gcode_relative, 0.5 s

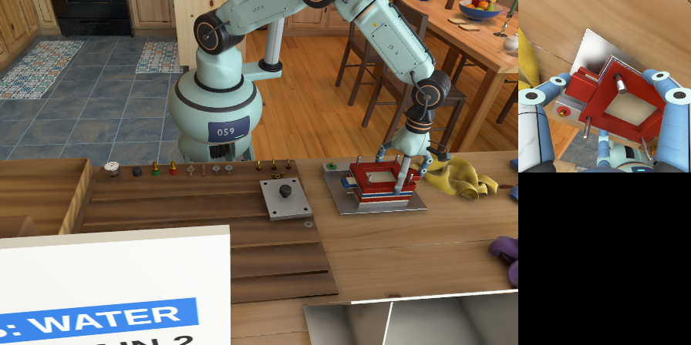R 499 337 77, 0 0 -100, -26 -97 0, 115, tips 0 -61 148, 60 32 146, -60 32 147. Base. Camera 1040 -329 681, -70 32 -63, 38 92 5

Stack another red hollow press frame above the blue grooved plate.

G91 G1 X0.0 Y0.0 Z0.0 A0.0 B0.0 C0.0 S142.1
M100 (thumb) 0.0 -23.5 -1.0
M100 (index) 25.5 13.9 -1.4
M100 (middle) -25.5 14.0 -1.3
